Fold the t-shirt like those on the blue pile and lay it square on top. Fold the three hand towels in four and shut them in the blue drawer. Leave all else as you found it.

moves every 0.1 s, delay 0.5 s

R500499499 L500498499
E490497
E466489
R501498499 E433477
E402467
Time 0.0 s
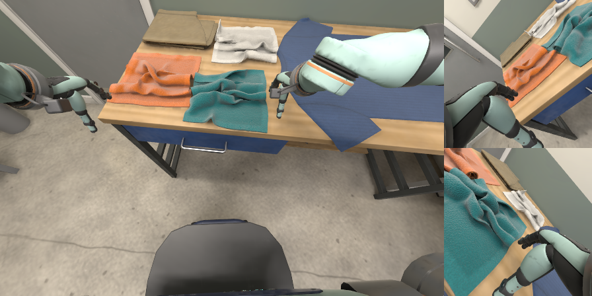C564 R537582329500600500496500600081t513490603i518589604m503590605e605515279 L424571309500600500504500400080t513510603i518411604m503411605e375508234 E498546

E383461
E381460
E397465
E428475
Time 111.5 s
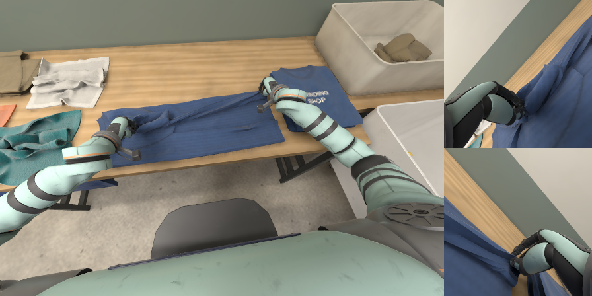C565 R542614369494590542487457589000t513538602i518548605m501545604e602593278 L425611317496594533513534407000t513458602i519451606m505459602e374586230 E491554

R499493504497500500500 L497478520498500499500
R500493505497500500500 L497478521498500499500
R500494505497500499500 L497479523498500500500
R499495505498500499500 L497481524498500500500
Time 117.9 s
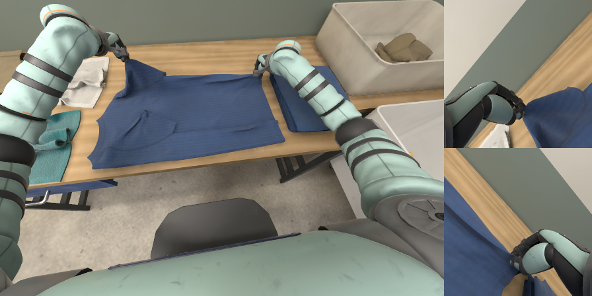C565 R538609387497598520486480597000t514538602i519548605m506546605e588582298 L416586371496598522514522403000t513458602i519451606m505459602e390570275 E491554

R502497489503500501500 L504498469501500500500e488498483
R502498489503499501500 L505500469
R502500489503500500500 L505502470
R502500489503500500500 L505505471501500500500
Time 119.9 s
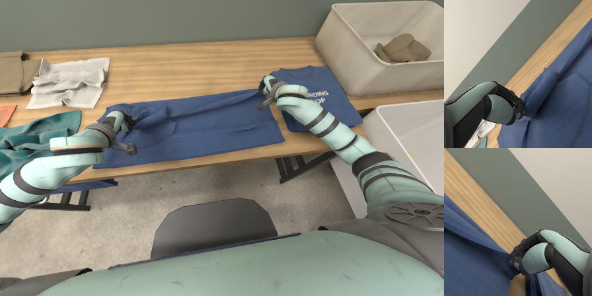C565 R542613368494591540487459590000t514538602i519548605m506546605e602592280 L425606316496595531514531406000t513458602i519451606m505459602e373582234 E491554

hold
hold
hold
hold
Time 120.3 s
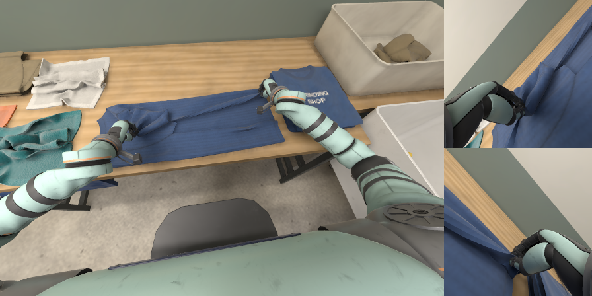C565 R542615367494591542487458590000t514538602i519548605m506546605e602594277 L426612314495595532513532406000t513458602i519451606m505459602e374586229 E491554

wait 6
R500499499499500500500 Lt505471479
R500498499t503526484i497478489m498490495 Lt504476485i497523489m500504498
R501497499498500500500t500509496i498490496m498497498 L500498499499500499500t502494496i498511495m499497501
R500497499497500500500t499495501i499499499m498502500 L500497499t500508502i498503499m499494503
R500497499497500500500t499486502i499507500m499509501 L500497499499500500500t500518503i499495500m500487503
R500497499497500499500t499490502i499502500m500504501 L501498499498500500500t500514503i499499500m500493503
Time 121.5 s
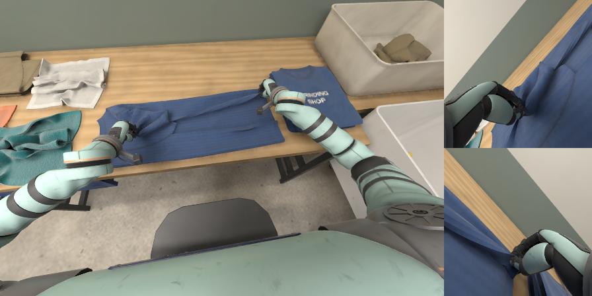C565 R542615367494590543487457589000t514538602i519548605m506546605e602594277 L425613314495595532513532406000t513458602i519451606m505459602e374586229 E491554

R500497499497500499500t500486501i499508500m500508500 Lt500517502i499493500m500491501
R500498499497500500500t500495500i500502500m500502500 L500498499498500500500t500504500i500499500m499498500
R500498499497500500500t500493500i500507500m500507500 Lt500506500i500494500m500493500e498496505
R500497499497500500500t500499500i500502500m500502500 L500497500499500499500t500499500i500499500m500498500
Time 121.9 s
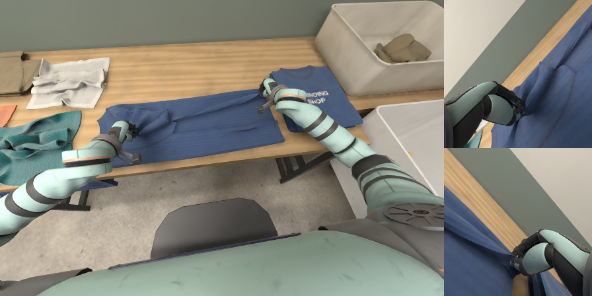C565 R542615367494592540487460591000t513537603i518548605m504546605e602593278 L425612314496595531514531406000t512459602i519451605m504458603e374585229 E491554

R500497499497500500500t500494500i500507500m500507500 L500497500498500499500t500505500i500493500m500493500
R500497499497500500500t500499500i500502500m500502500 Lt500501500i500498500m500498500
R501497499t500493500i500507500m500507500 L500498499499500500500t500507500i500493500m500493500
R501497499499500499500t500492500i500508500m500508500 Lt500510500i500491500m500490500
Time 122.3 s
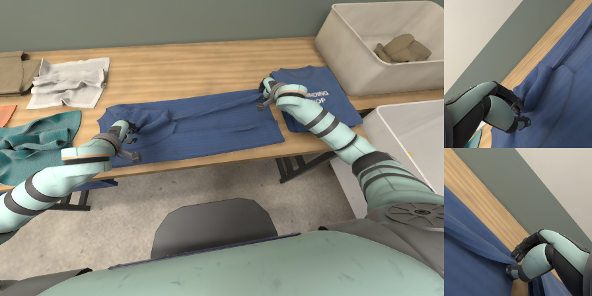C565 R542615367495594535487465593018t513523604i517554605m503554605e602592280 L426612314496596528514528405016t512477605i517447605m504448605e374585230 E491554

Lm500491500
hold
hold
hold
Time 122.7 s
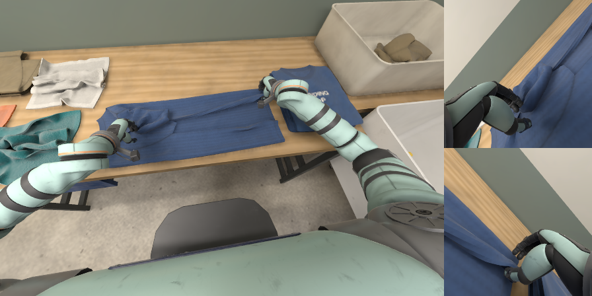C565 R542614367495595531487469594027t513519604i517559605m503559605e602591281 L426611314497597526514526404024t512479605i518442606m504442605e373583231 E491554

hold
hold
hold
R500497500497500500500t500498500i500501500m500501500 L500495502498500500500t500502500i500498500m500498500
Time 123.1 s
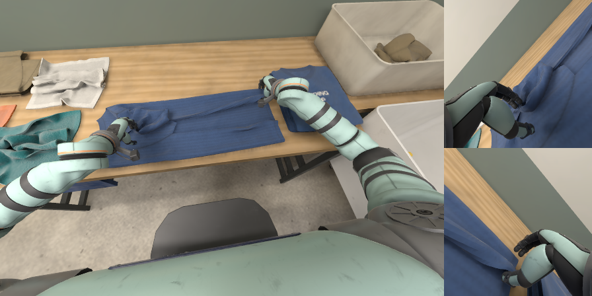C565 R542614367496595530486470594042t512512604i517567605m503567605e602590282 L425611314497597525514525404041t512488605i518434606m504433605e373583232 E491554

R500495500494500500500i500502500m500502500 L500491505495500499500i500497500
R500493501492500499500t500495500i500504500m500504500 L500487509492500499500t500504500i500495500m500496500
R499491501491500498500t500498500i500502500m500502500 L501484512491500499500t500502500i500498500m500498500
R499491501490500499500t500494500i500506500m500506500 L501484514490500499500t500506500i500494500m500494500
R499491501489500499500t500498500i500502500m500502500 L500485515490500499500t500503500i500498500m500497500
R499492500489499498500t500493500i500507500m500507500 L501488515490500498500t500508500i500493500m500493500
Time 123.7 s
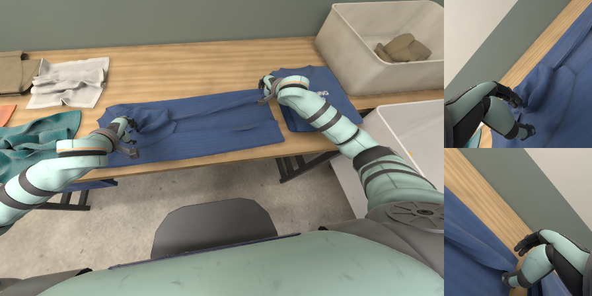C565 R542613367496596527486473595044t512511604i517568605m503568605e602590283 L426610314497597523514523404044t512489605i518432606m503432605e373583233 E491554

R498493500489499498500t500498500i500502500m500502500 L501491516490500498500t500503500i500497500m500497500
R498494500488500499500t500493500i500507500m500507500 L501494518490500499500t500508500i500492500m500492500
R498496499488500499500t500497500i500502500m500502500 L501496519490500499500t500504500i500497500m500496500
R498498498489500498500t500492500i500507500m500507500 L501499520490500499500t500508500i500492500m500492500
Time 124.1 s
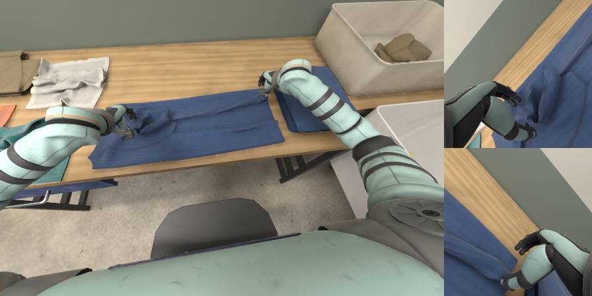C565 R541610367498599512486487598053t512507604i518572605m503572605e600585288 L426604320499600509514509401053t512493605i518428606m503428605e374578243 E491554

R497499498489500498500t500497500i500502500m500503500 L502500521490500499500t501504500i500497500m500496500
R497501497490500499500t501493500i500507500m500508500 L502501521491500498500t501507499i500493499m500493500
R497502497490500499500t501497500i500503500m500503500 L501503519492500498500t500503499i500497499m500496500
R497501497492500499500t500493499i500507499m500508500 L501502515493500499500t500505499i500495499m500495500
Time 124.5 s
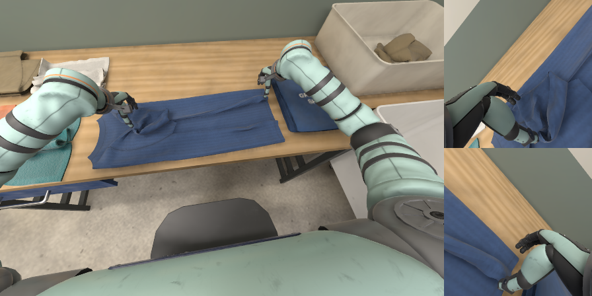C565 R541608367500600494485506599063t512502605i518577606m503577605e597581294 L426602327501600492514492401066t512500605i518421606m503421605e376574255 E491554

R498500498494500499500 L501501511495500500500
L501500505498500500500
Lm500499500
R500498498500500500500 L500498499
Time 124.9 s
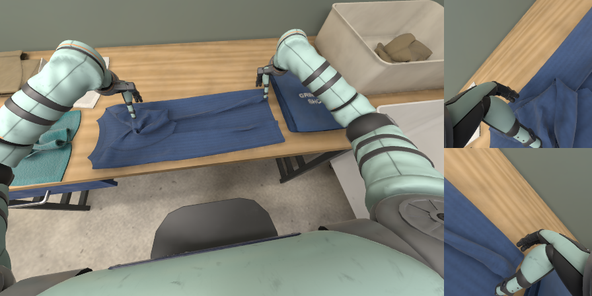C565 R540609365503598478485522596076t513495605i518584606m503583606e593577299 L427603336504597477514477404079t513507604i518415605m503415605e382571265 E491554

hold
hold
hold
hold
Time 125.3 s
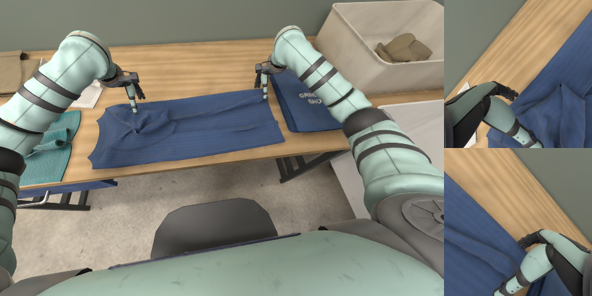C565 R539610365504595470486530594081t512490603i518589604m503590606e590576301 L427604340504595470513470406080t513511603i518412605m503411605e386570271 E491554

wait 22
R499501497 L502502500
R498504495500501499500 L504506500
R498505492 L506509500
R498506489 L507512500
R500505486 L507512496
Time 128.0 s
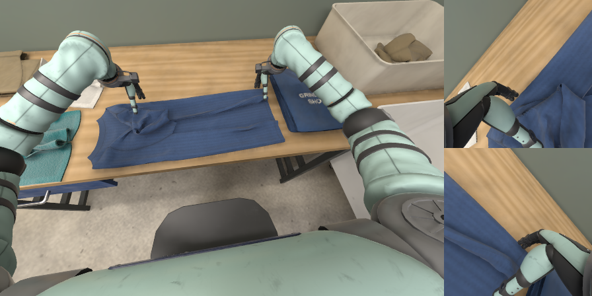C565 R539610365504595470486530594081t512490603i518589604m503590606e590576301 L427604340504596471514470405080t513510603i518413605m503411605e386571271 E491554

R501502484 L507510492
R501500483 L506507486
R502499482 L504506482
R503499482 L502503481e495507490
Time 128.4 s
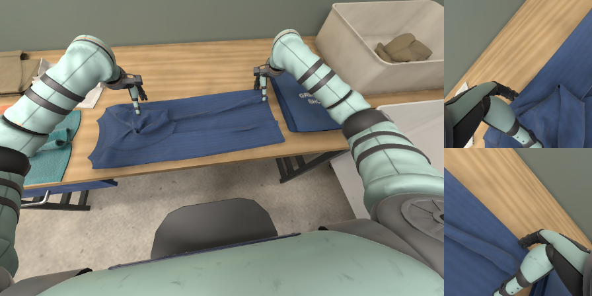C565 R538612363504595470487530594081t512490603i518589604m503590606e590577300 L428607341504596471514470405080t513510603i518413605m503411605e387572271 E491554

R502499483 L502500481
R502498484 L502499481
R502498484 L501498481
R502498483 L501497481
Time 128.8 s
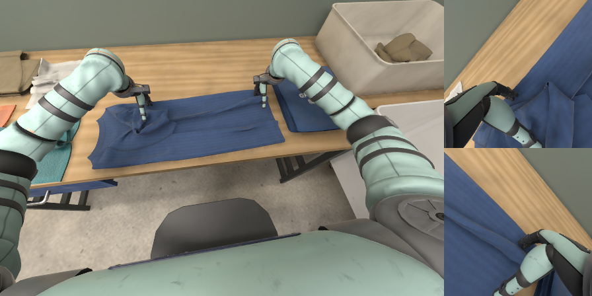C565 R538614356504595471487530595081t512490603i518589604m503590606e594578297 L431612338504596471514470405080t513510603i518413605m503411605e387575270 E491554

R503498483 L501497481
R503497483 L501497481
R502497484 L501498481
R501498484 L501498482
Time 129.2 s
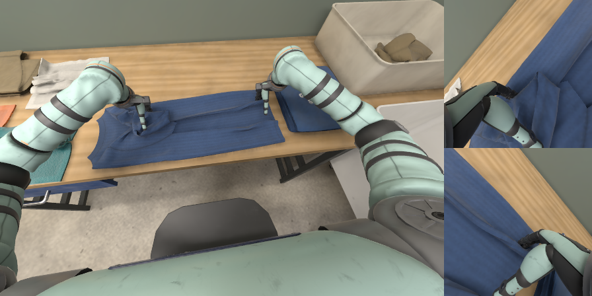C565 R539614349505596471487530595081t512490603i518589604m503590606e598578294 L432613330504596471514471405080t513510603i518413605m503410605e384577265 E491554

R502498485 L501498484
R502498488 L500498486
R501498492 L500498490
R501498496 L500498495
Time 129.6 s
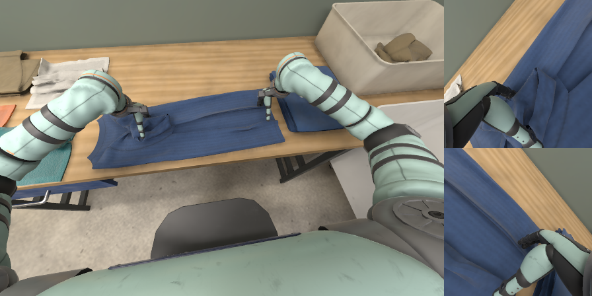C565 R541613342504596471487530595081t512490603i518589604m503590606e603577291 L433612322504596471514471405080t513511603i518413605m503410605e381576261 E491554

L500499498
R500498499
hold
hold
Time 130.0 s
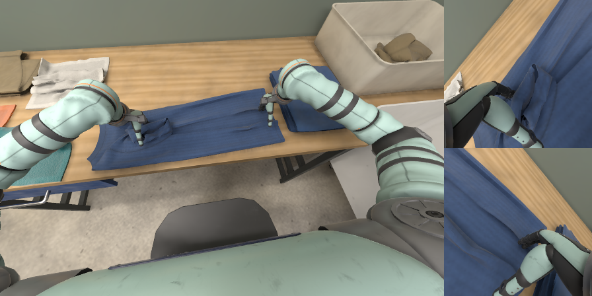C565 R541613336504595471487530595081t512490603i518589604m503590606e606576289 L433612315504596471514471405080t513511603i518413605m503410605e378574257 E491554

hold
hold
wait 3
Lm500501499
hold
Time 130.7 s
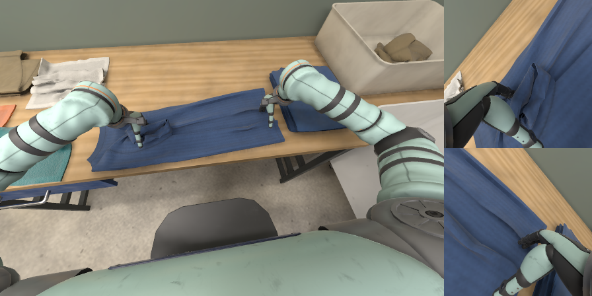C565 R541613335504595470487530595081t512490603i518589604m503590606e606576288 L433612314504596471513471405080t513511603i518413605m503410605e377574257 E491554

hold
Lm500501500
Lm500501501
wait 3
R500497498501500501500 L500499501
R500496498502499501500 L500500505
R500494497503499500500 L499500508
R500493497503500500500 L499500510e506506505
R500492497503500501500 L499500512
R500491496503500501500 L499500513
R500491496503501500500 L499500514
R499492497503500500500 L500499513m500499500
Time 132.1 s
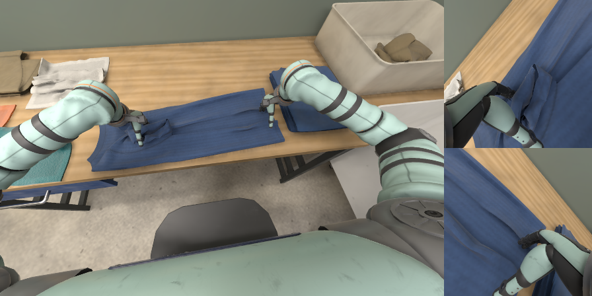C565 R541612335504596472486528595081t512490603i518589604m503590606e607576288 L433612316504596471513470405080t513511603i518413605m504411605e378574257 E491554

R499492497503500501500 L500499513
R499491497504500501500 L499499513
R499491497504500500500 L499498513
R499491497503500500500 L499498513
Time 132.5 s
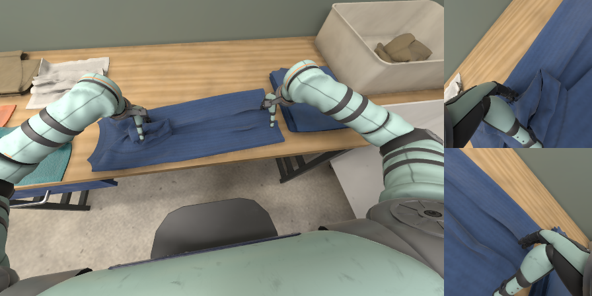C565 R541609334503597477486523596081t512490603i518589604m503590606e608575287 L433613321504595470514470406080t513511603i518413605m504411605e380576260 E491554

R498492498503500501500 L499499513
R498492498503500501500 L498499513
R498492498503500500500 L498499512
R498492498503500500500 L499499511
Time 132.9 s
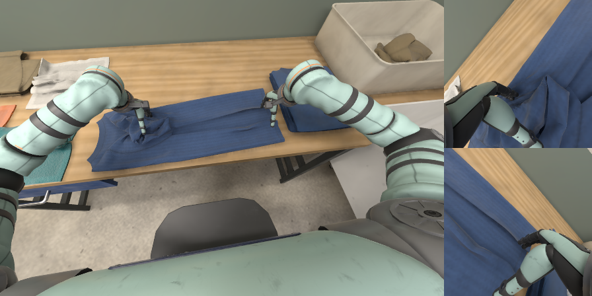C565 R541606333502598482486518597081t512490603i518589604m503590606e609574286 L432613328504595470513470406080t513511603i518413605m504411605e383576264 E491554

R499493498 L500498509
R500495499502500500500 L500498506
R500497499 L499499503
hold
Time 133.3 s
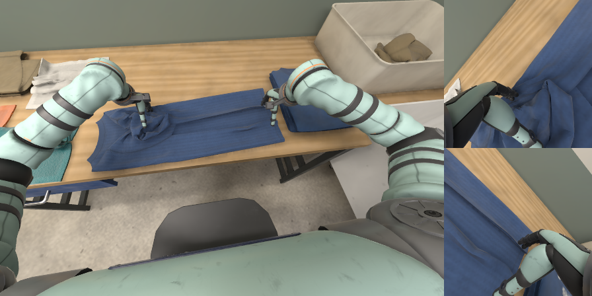C565 R540603333502599487486513598081t512490603i518589604m503590606e610573286 L432613334504595470514470406080t513511603i518413605m504411605e386576267 E491554

L500498499
hold
hold
hold
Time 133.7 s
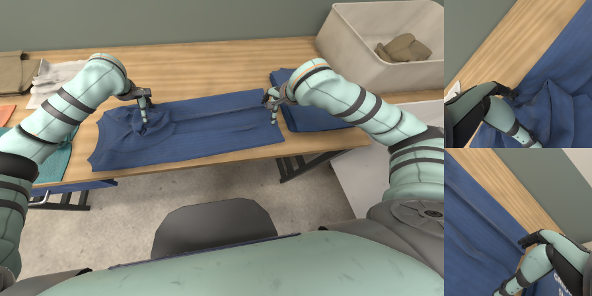C565 R540601333502600490486510599081t512490603i518589604m503590606e610572286 L431613338504595470514470406080t513511603i518413605m504411605e388576270 E491554

hold
hold
Lm500499500
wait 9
L499496496m499499499
L499493493
L498492490
L498492486m500501500
L500494483e494501492
L501497481m501501501
L501498481
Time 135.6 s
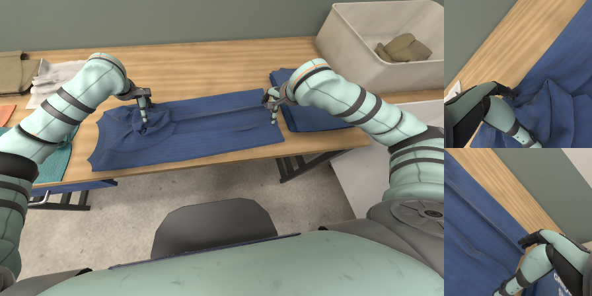C565 R540601333502600490486510599081t512490603i518589604m503590606e610572286 L431613338504596471514471405080t513511603i518413605m503410605e387576269 E491554

L501497482
L501496482
L501497481
R500498499 L501497482
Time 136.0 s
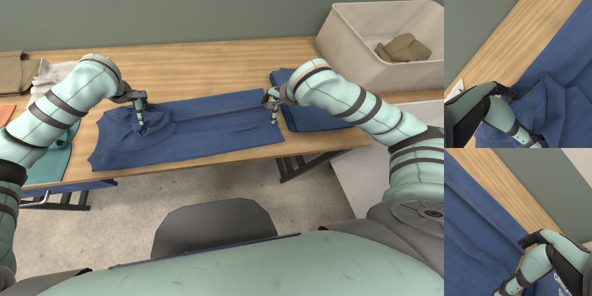C565 R540601333502600490486510599081t512490603i518589604m503590606e610572286 L431610332504596471514471405080t513511603i518413605m503410605e384575266 E491554

L501496483
L501497482
L502498483
L502498486
